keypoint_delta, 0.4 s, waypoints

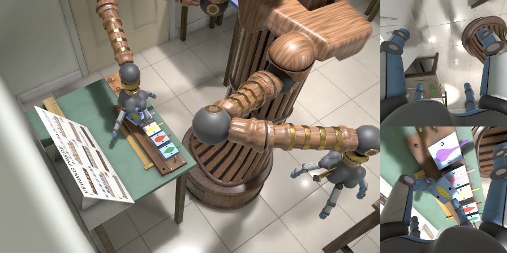R -179 1291 922, 0 100 0, 81 0 -59, 64, tips 0 -42 179, 135 0 166, 0 42 179, -136 0 166. L 514 1038 483, 0 100 0, -95 0 32, 195, tips 0 110 179, 110 0 179, 0 -110 179, -110 0 179. Camera 1383, 5 83 56, 100 -6 0

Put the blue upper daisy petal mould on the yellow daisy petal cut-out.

R545504481500500440501499560t500503499i500500500m500495499r500500500 L500500500
